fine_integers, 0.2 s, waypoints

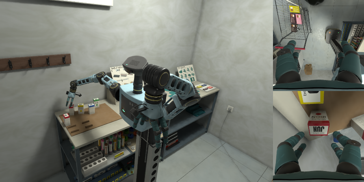R 293 -765 135, 28 -13 -95, 44 90 0, 72, tips 18 -44 131, 19 45 132, -19 45 132, -19 -44 131. L 343 437 580, 0 0 -100, 0 -100 0, 112, tips 19 66 131, 19 -66 131, -19 -66 131, -19 66 131. Base. Camera 709 792 969, -58 -71 -40, -79 61 6
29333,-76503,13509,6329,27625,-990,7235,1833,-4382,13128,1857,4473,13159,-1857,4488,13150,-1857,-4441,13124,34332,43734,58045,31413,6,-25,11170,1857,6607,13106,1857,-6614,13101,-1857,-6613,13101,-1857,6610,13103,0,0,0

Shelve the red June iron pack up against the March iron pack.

29202,-76379,11626,6329,27618,-987,5400,1833,-3209,13122,1857,3382,13155,-1857,3397,13146,-1857,-3250,13119,34360,43711,58044,31410,5,-8,11170,1857,6607,13106,1857,-6614,13101,-1857,-6613,13101,-1857,6610,13103,17,3,0
